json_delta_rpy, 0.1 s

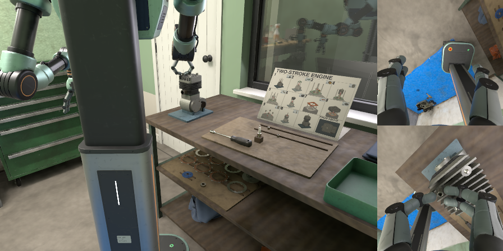R 631 -185 238, 0 0 -100, 13 -99 0, 13, tips 0 -16 129, 12 15 131, -12 14 130. L 277 255 171, 0 0 -100, 0 -100 0, 126, tips 0 75 145, 12 -74 147, -12 -74 147. Base. Camera -784 -250 540, 92 3 -40, 2 -100 -2

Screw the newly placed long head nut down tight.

{"right": {"position": {"x": 0.8, "y": -1.0, "z": 0.1}, "rotation": {"roll": -0.2, "pitch": -0.5, "yaw": 12.6}}}
